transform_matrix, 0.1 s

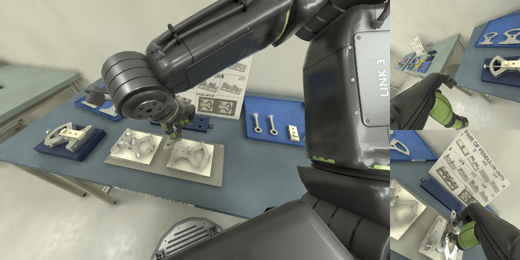R 347 -57 123, -7 -6 -100, 86 -52 -2, 7, tips 15 31 124, 15 61 125, 7 45 63, -10 43 56, -22 42 51. L 419 481 181, 1 0 -100, -96 -26 -1, 80, tips 15 1 124, 24 -95 125, 7 -94 125, -10 -40 66, -22 -39 60. Base. Camera 95 -22 408, 64 -23 -73, -33 -94 0
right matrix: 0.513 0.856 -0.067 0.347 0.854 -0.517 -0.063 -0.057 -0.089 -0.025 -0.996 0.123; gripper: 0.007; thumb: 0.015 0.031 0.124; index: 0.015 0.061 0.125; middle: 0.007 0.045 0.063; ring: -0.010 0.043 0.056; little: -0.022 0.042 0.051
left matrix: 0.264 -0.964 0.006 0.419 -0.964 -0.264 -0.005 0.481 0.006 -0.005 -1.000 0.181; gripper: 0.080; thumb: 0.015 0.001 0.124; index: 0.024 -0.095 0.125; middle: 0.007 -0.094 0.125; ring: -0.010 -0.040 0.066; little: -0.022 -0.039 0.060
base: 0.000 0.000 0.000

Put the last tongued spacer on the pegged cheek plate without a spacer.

right matrix: 0.510 0.858 -0.066 0.346 0.856 -0.513 -0.058 -0.059 -0.084 -0.027 -0.996 0.091; gripper: 0.000; thumb: 0.016 0.045 0.120; index: 0.017 0.048 0.121; little: -0.021 0.042 0.051
left matrix: 0.264 -0.965 0.007 0.419 -0.965 -0.264 -0.004 0.481 0.006 -0.006 -1.000 0.181; index: 0.024 -0.096 0.125; little: -0.021 -0.039 0.059
